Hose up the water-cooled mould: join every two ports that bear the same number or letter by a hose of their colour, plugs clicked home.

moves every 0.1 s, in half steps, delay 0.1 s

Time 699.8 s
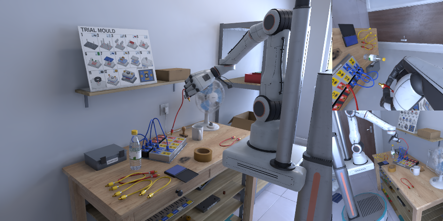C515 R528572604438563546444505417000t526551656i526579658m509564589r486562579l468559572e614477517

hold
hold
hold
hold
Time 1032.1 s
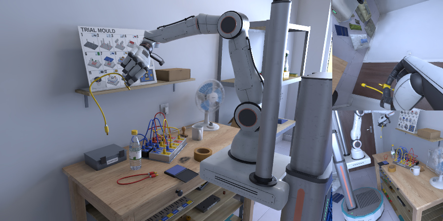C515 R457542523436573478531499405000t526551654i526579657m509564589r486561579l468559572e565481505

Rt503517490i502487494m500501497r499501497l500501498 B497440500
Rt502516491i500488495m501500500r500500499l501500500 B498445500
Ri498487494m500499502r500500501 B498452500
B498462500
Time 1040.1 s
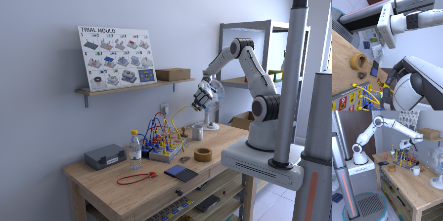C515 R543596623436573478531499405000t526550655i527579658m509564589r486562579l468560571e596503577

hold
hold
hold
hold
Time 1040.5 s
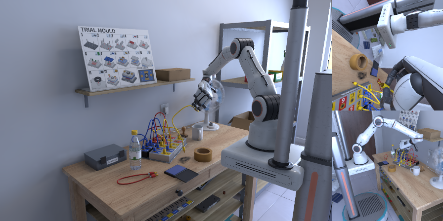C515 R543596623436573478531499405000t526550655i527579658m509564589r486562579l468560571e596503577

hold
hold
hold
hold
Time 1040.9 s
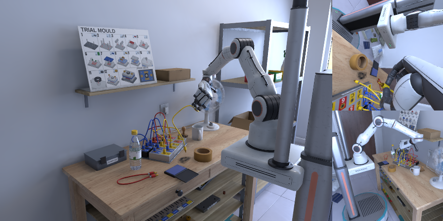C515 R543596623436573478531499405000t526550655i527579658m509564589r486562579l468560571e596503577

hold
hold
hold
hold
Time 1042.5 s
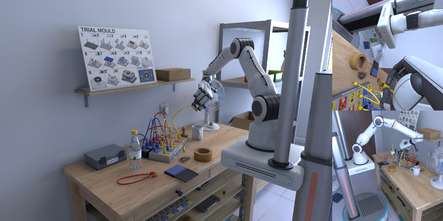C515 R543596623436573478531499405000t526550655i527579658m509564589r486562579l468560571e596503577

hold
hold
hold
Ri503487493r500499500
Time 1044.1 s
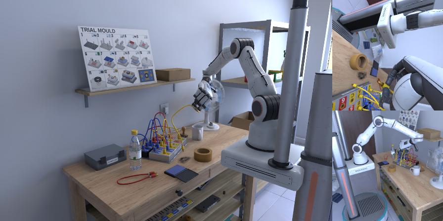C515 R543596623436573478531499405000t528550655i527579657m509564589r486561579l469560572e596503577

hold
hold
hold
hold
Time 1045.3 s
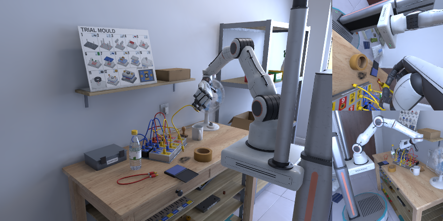C515 R543596623436573478531499405000t528550655i527579657m509564589r486561579l469560572e596503577

hold
hold
hold
hold
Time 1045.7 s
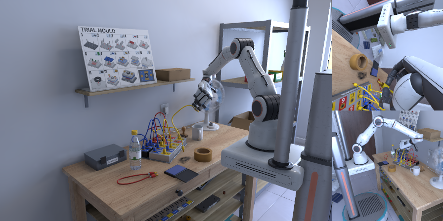C515 R543596623436573478531499405000t528550655i527579657m509564589r486561579l469560572e596503577

hold
hold
hold
R502498483
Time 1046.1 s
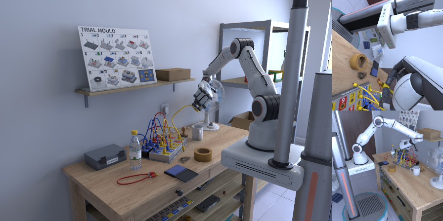C515 R543596623436573478531499405000t528550655i527579657m509564589r486561579l469560572e596503577

R503498464
R504498450
R503500443t501519490i502484491
R492506445t501522488i502481489
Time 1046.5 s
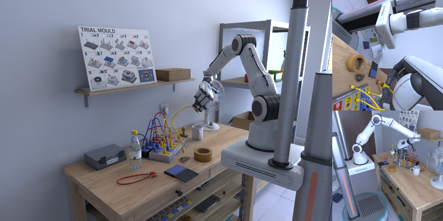C515 R543596615436573478531499405000t528550655i528579657m509564589r486561579l469560572e597499573

R479512450t501525486i502478486
R463516466t503527484i502475483
R451520481498500501500t504530481i503472480
R446524493497504504500t505531480i505471479
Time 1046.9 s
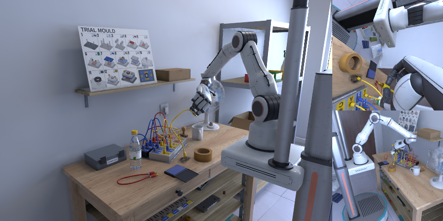C515 R537599607436573478531499405000t526550655i526579658m509564589r486561579l469560572e595495568

R449524498499508510500t504528482i505474482
R454524503500516516500t505531481i506471480
R458524507499524523500
R467526507500528525500t505531480
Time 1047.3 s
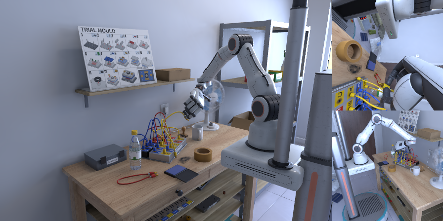C515 R525605607428567483523500403000t526551655i526579658m509564589r486561579l469560572e592498570

R473526508500528525500
R475526509500528525500
R478530510499528528500
R479538512499526528500
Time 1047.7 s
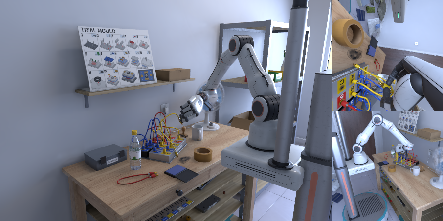C515 R517610610415552499502502400000t526551655i526579658m509564589r486561579l469560572e593499573

R481544515499524523500
R484550516500520516500
R484554516501512511500
R482554517501506506500
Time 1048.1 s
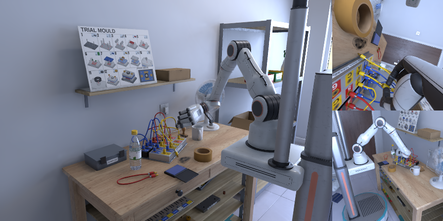C515 R512620613409539512487500401000t526551655i526579658m509564589r486561579l469560572e593506579

R482552517
R480550513
R476548511
R479540507
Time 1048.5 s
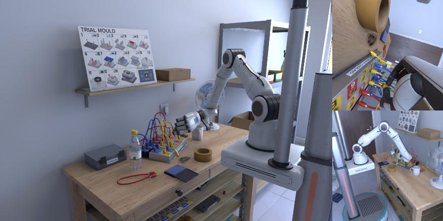C515 R507632617408537514485500401000t526551655i526579658m509564589r486561579l469560572e589516587

R484532504
R491526500
R496520500t504527483i506474483m500500499r499501499l500500499
R497510499t502525487i506475484
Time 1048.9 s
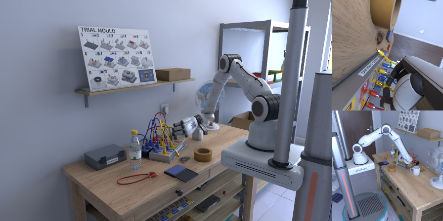C515 R504639618408537514485500401000t526551655i526579658m509564589r486561579l469560572e586523590

Rt501521489i505478487m500501498r499501497l500501498
Rt501517492i504482490r500501498
R502498499t501517492m500501500r500500499l501500500
Rt501517492m500500501r500500501l501499501
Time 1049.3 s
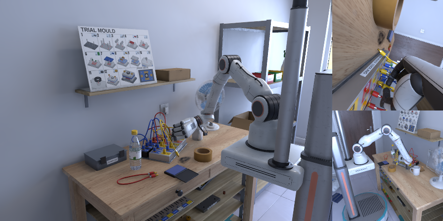C515 R504640618408537514485500401000t525550655i526579658m509565587r485562577l468561570e585524591

R502500499
R505504497499500498500
R511506494497502499500
R511506496
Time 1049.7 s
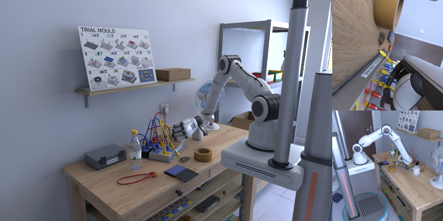C515 R504641618408538514485500401000t525550655i526579658m509565588r486562578l468560571e585524591

R510506497498500501500
R506506499498500501500m500499501r500499501l501500501
R504510498
R504510498
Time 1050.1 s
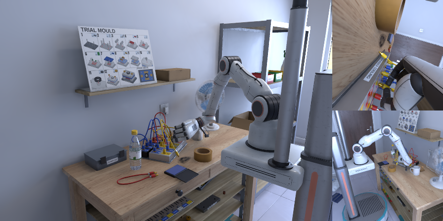C515 R506643618408537514484498401000t525550655i526579658m509564588r486561579l468560572e586526592

R505510497
R510508497t502518491i504481489
R512508498t503521489i505478486
R513506499t504524487i506475484
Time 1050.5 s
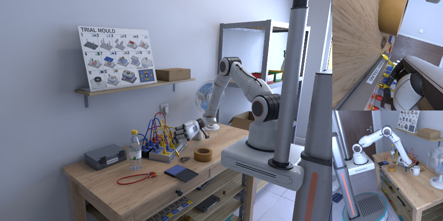C515 R507645617408537514484498401000t524551655i526579658m509564588r486561579l468560572e586527593

R512508498t504527485i506473481
Rt505530483i507470479
R506504499t506532480i508468476
hold
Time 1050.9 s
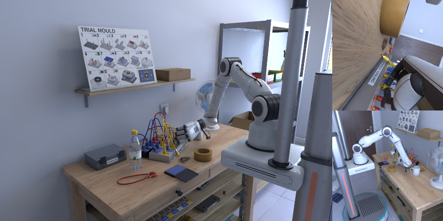C515 R508645617408537514484498401000t523551655i526579659m509564588r486561579l468560572e587527593

Rt506532480
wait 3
R504504500
R504506500
hold
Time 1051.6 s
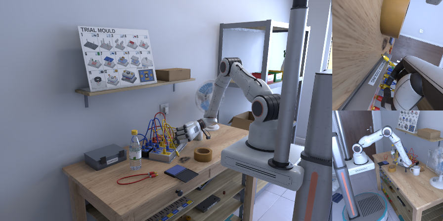C515 R508645618408537514484498401000t523552655i526580659m509564589r486561579l468560572e587528593

hold
R504508498
R504510498
R504512500
R504514500
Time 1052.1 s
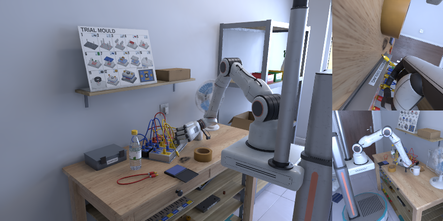C515 R508646617408537514484498401000t523552655i526580659m509564589r486561579l468560572e587528593

hold
R504512498
hold
hold
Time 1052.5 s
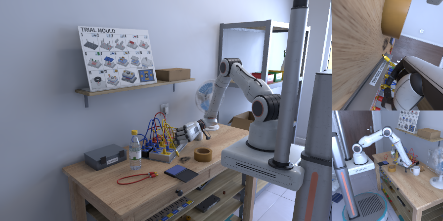C515 R508646617408537514484498401000t522552655i526580659m509564589r486561579l468560572e587528594

R504504498t503517491i504482489
R503500501t500499500i500499500
R503498501i500501500
Rt500498500i500502500
Rt500498500i500502500
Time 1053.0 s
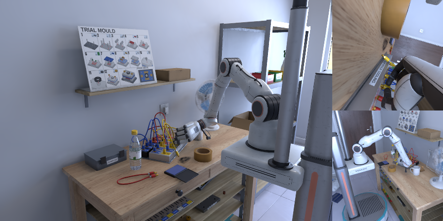C515 R509646618408538514484498401000t522551655i525581659m509564589r486561579l468560572e587528593

R499498498501500497500t500497500i500502500
R497492499499498487500t501492499i499509498m500498506r500498505l501498504
R494486501498496476500t501495499i499509497m500497510
R490484503498496471500t501498500i499505498m500499512r500498509l501497508
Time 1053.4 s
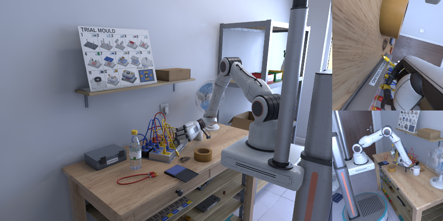C515 R509646618410541513484498401006t523547655i525585658m509563590r486560581l469559573e587526592

R489484501497496470500i500499499m500500509r500498507l500499505
R489484501497496470500t501501500i500498500m500501506r500500505l501499503
R491484500498496471500r500500503l501500502
R496490500499498482500i500499500m499500502r500500503l501500502
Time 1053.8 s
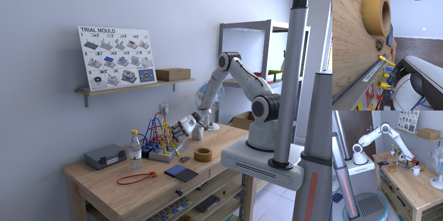C515 R507644618421561510487499401009t524545655i525590656m509562603r486558590l469556580e583519587

Rm499500502l500500502
Rr500499502l500500502
Rm500501502l501500502
hold
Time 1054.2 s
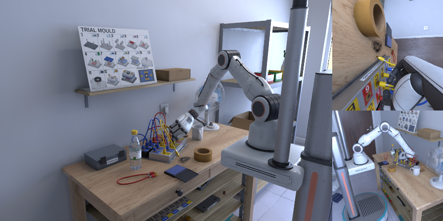C515 R507643619426567509488500401009t524545654i525589656m509562605r486557593l469556584e582518585

hold
R501500497t500504500i500495500m500500501l500499501
R502500495
Rt500504500i501495500m500500501
Rt500503500i501495500m500501500
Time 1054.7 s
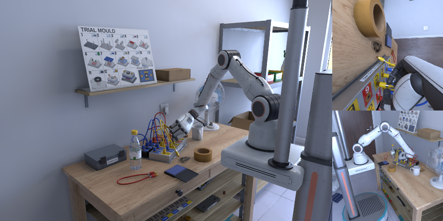C515 R507643618426567509488500401003t524549654i525585657m509561605r486557594l470555585e582518585

Ri501495500
Rt500502500i500499500
Rt500503500m500500501
Rt500504500
Rt500504500
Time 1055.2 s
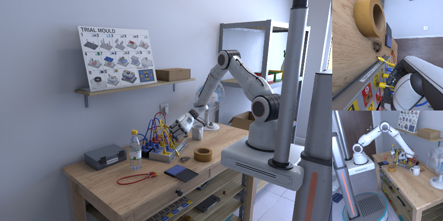C515 R507643618426567509488500401000t524552655i526583657m509562605r486557594l470555585e582518585

Rt500504500
Rt501502498i501495498m500500499l501500499
R499502498t501502498m500500498r500501498l501501498
Rm500500497r500501497
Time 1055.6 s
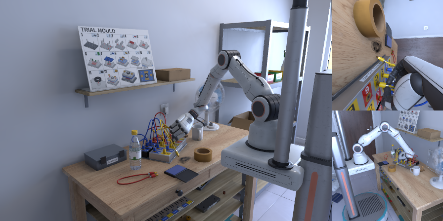C515 R507643618426567509488500401000t524555655i526583657m509562605r486557594l470555585e582518585

R502502499t500504499i500495498l500501498
Rm500500498r500500498l500500498
Rt501505498i501494498m500500498r500500498l500500498
hold
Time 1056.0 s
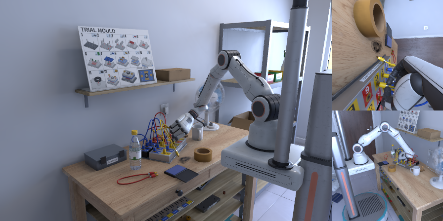C515 R507644618426567509488500401000t524554654i526582657m509562602r486558591l470556582e582518585

Rt501506497i501493497m500500498
hold
Rt501505497i501494497
R500500500t501499499i500499499m500500502r500500501l501500501
R502498499t500493500i499505500m500500503r500500503l500500502
Rt500491501i499507500l500500503
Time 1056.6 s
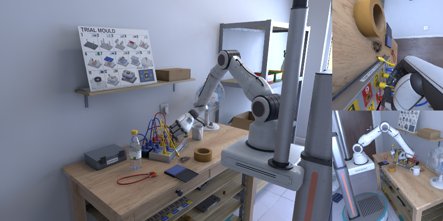C515 R507644618426567509488500401000t524554654i526581656m509562600r486557589l470556581e582518585

Rt500492501i499507500m499500503r499500504
Rm499500503l500499502
Rt500499500i500501500r500500503
R501498502m500500502
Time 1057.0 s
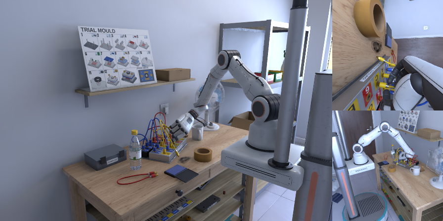C515 R507644618426567509488500401009t524545655i525589656m509562604r486557594l469556584e582518585

Rr500500501l501500500
R502498499
Rm500500501
Rr500500499
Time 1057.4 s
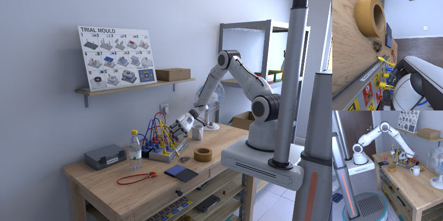C515 R507643618426567509488500401009t524545655i525589656m509562605r486557595l470555585e582518585

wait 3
R499500498
Rm500501501r500500499
hold
hold
R497498499t500505500i500495500
R495498498m499500500
R495500498i500495500m499500500
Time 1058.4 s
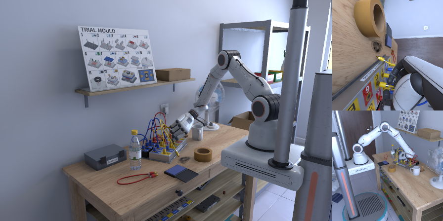C515 R507643619426567509488500401008t524546655i525588656m509562606r486557594l470555585e582518585

Rt500503500i500495500m500500501
Ri500495500m500500501
Rt500503500i500499500
Rt500503500
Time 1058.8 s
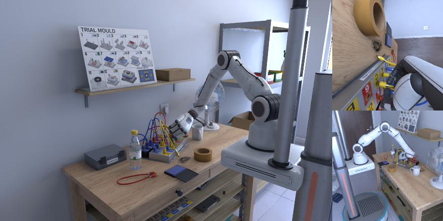C515 R506643618426567509488500401000t524551655i525583657m509561605r486557594l470555585e582518585

Rt500504500i500501499
Rt500504500
Rt500504500
Rt501503498i501495498m500501500
R501502497t502512493i503486493m500500496r500500496l500501497
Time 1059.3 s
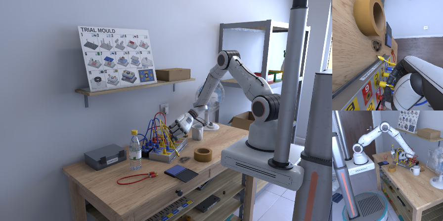C515 R506643619426567509488500401000t524556655i525584657m509561605r486557594l470555585e582518585

Rt503521487i504478487m500500495l501500496
Rt504526484i505474484m500500495r500500496l501501496
Rt505528482i505472482m500500496r500500496l501501496
Rm500500496r500500496
